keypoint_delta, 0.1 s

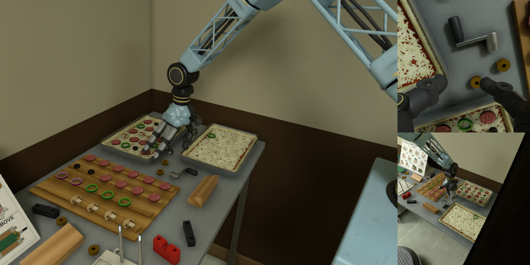R -35 546 926, -2 100 -1, -76 -2 -66, 45, tips 0 -36 176, 30 123 159, 0 33 178, -30 123 159. Camera 1515, 4 46 89, 100 -8 0

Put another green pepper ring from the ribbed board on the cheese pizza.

R470500453503501501496500495t500500500i500502498m500500500r500502498
